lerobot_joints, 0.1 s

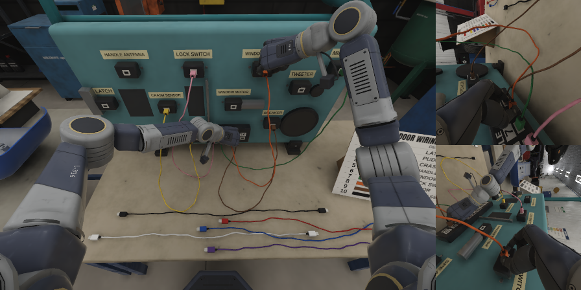R joints 28 79 -37 71 75 -82 -80, 653 -153 450, 71 1 -70, -5 100 -3, 3, tips 16 34 124, 16 59 125, 7 45 62, -10 43 56, -22 42 51. L joints 10 81 -111 58 94 -19 -65, 653 -47 135, 68 3 -73, 11 98 15, 0, tips 27 -40 121, 15 -62 126, 7 -45 63, -10 -43 56, -22 -42 51. Torso joints 590. Base. Head 0 48. Camera 109 -2 710, 67 0 -74, 0 -100 0
{"right_j1.pos": 28.4, "right_j2.pos": 79.1, "right_j3.pos": -36.7, "right_j4.pos": 70.5, "right_j5.pos": 74.9, "right_j6.pos": -82.2, "right_j7.pos": -80.5, "right_grip.pos": 3, "right_thumb_x.pos": 16.0, "right_thumb_y.pos": 34.1, "right_thumb_z.pos": 124.1, "right_index_x.pos": 15.8, "right_index_y.pos": 59.5, "right_index_z.pos": 125.4, "right_middle_x.pos": 6.5, "right_middle_y.pos": 44.9, "right_middle_z.pos": 62.2, "right_ring_x.pos": -10.1, "right_ring_y.pos": 42.6, "right_ring_z.pos": 56.0, "right_little_x.pos": -21.7, "right_little_y.pos": 41.8, "right_little_z.pos": 51.0, "left_j1.pos": 9.7, "left_j2.pos": 81.0, "left_j3.pos": -111.4, "left_j4.pos": 58.1, "left_j5.pos": 94.4, "left_j6.pos": -19.4, "left_j7.pos": -65.4, "left_grip.pos": 0, "left_thumb_x.pos": 26.7, "left_thumb_y.pos": -40.5, "left_thumb_z.pos": 121.1, "left_index_x.pos": 15.1, "left_index_y.pos": -62.3, "left_index_z.pos": 126.1, "left_middle_x.pos": 6.5, "left_middle_y.pos": -45.1, "left_middle_z.pos": 62.6, "left_ring_x.pos": -10.4, "left_ring_y.pos": -42.9, "left_ring_z.pos": 55.7, "left_little_x.pos": -22.1, "left_little_y.pos": -41.7, "left_little_z.pos": 51.1, "t1.pos": 590.3, "forward.pos": 0.0, "left.pos": 0.0, "turn_left.pos": 0.0, "pan.pos": 0.0, "tilt.pos": 48.0}

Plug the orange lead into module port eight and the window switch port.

{"right_j1.pos": 28.2, "right_j2.pos": 79.2, "right_j3.pos": -36.7, "right_j4.pos": 70.0, "right_j5.pos": 74.8, "right_j6.pos": -82.0, "right_j7.pos": -80.7, "right_grip.pos": 0, "right_thumb_x.pos": 18.3, "right_thumb_y.pos": 63.9, "right_thumb_z.pos": 111.1, "right_index_x.pos": 21.6, "right_index_y.pos": 29.2, "right_index_z.pos": 110.3, "right_middle_x.pos": 6.5, "right_middle_y.pos": 44.9, "right_middle_z.pos": 62.1, "right_ring_x.pos": -10.2, "right_ring_y.pos": 42.9, "right_ring_z.pos": 55.6, "right_little_x.pos": -21.0, "right_little_y.pos": 40.9, "right_little_z.pos": 51.8, "left_j1.pos": 9.6, "left_j2.pos": 80.5, "left_j3.pos": -111.2, "left_j4.pos": 56.6, "left_j5.pos": 94.5, "left_j6.pos": -19.3, "left_j7.pos": -66.5, "left_grip.pos": 0, "left_thumb_x.pos": 19.1, "left_thumb_y.pos": -61.7, "left_thumb_z.pos": 111.4, "left_index_x.pos": 21.8, "left_index_y.pos": -29.0, "left_index_z.pos": 110.3, "left_middle_x.pos": 6.4, "left_middle_y.pos": -45.2, "left_middle_z.pos": 63.3, "left_ring_x.pos": -10.7, "left_ring_y.pos": -42.4, "left_ring_z.pos": 55.9, "left_little_x.pos": -21.6, "left_little_y.pos": -41.7, "left_little_z.pos": 51.2, "t1.pos": 590.3, "forward.pos": 0.2, "left.pos": 0.0, "turn_left.pos": 0.0, "pan.pos": 0.2, "tilt.pos": 48.0}
